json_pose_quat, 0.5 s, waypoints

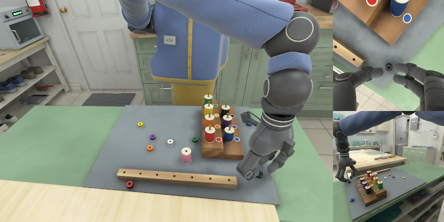R 711 376 41, -2 2 -100, -72 70 2, 22, tips 0 -23 159, 15 22 160, -15 22 160. Camera 1080 272 509, -73 -30 -61, -32 94 -9
{"arm": {"position": [0.711, 0.376, 0.041], "rotation": [0.005, 0.388, -0.921, -0.010], "gripper": 0.022, "thumb": [0.000, -0.023, 0.159], "index": [0.015, 0.022, 0.160], "middle": [-0.015, 0.022, 0.160]}}

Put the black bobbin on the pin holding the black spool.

{"arm": {"position": [0.711, 0.375, 0.012], "gripper": 0.023}}
